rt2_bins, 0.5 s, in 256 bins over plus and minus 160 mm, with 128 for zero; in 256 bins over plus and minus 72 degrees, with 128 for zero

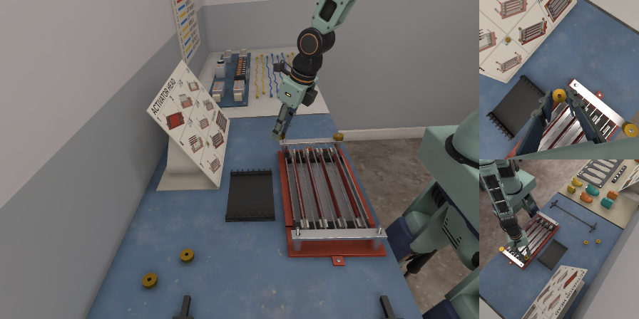R 392 -302 124, 27 -19 -94, -58 -81 0, 29. Base. Camera 450 459 564, 8 -82 -57, -100 -4 -8

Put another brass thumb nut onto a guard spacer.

0 114 96 122 128 128 127 218 128 128 128
